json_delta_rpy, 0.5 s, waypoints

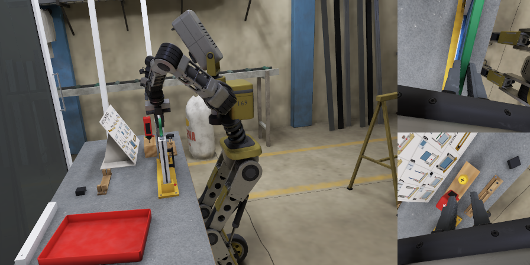R 363 -403 1064, 20 -14 -97, -64 -77 -3, 24. L 314 5 1008, -1 -26 -97, -100 0 1, 13. Base. Camera 307 1520 1436, -11 -95 -31, -99 14 -8

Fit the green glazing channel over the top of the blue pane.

{"right": {"position": {"x": 0.0, "y": 0.0, "z": -0.1}}, "left": {"position": {"x": 0.7, "y": 0.0, "z": -2.1}, "rotation": {"roll": 0.0, "pitch": -0.1, "yaw": 0.0}, "grip": 0.29}}
